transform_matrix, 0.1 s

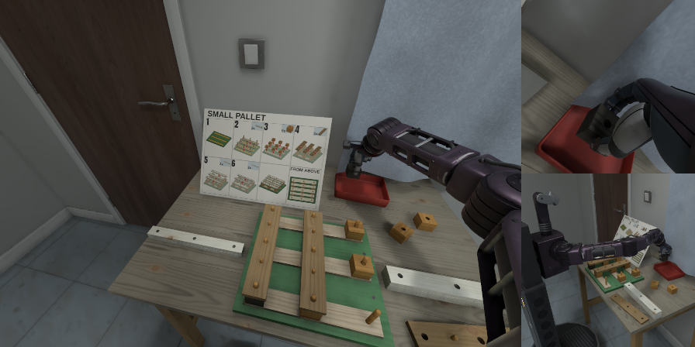R 674 -318 90, 0 0 -100, 97 -25 0, 34, tips 12 14 104, 20 61 105, 6 62 105, -9 36 47, -18 35 43. Base. Camera 138 -2 485, 79 0 -62, 0 -100 0
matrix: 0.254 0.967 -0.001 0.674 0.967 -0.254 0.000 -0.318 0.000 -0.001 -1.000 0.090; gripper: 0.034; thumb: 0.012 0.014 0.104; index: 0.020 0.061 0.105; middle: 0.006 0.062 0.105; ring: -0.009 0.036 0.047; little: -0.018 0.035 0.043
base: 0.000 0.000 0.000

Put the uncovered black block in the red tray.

matrix: 0.254 0.967 0.000 0.674 0.967 -0.254 0.001 -0.318 0.001 -0.001 -1.000 0.086; gripper: 0.020; thumb: 0.014 0.037 0.098; index: 0.019 0.050 0.103; middle: 0.005 0.050 0.101; ring: -0.009 0.035 0.047
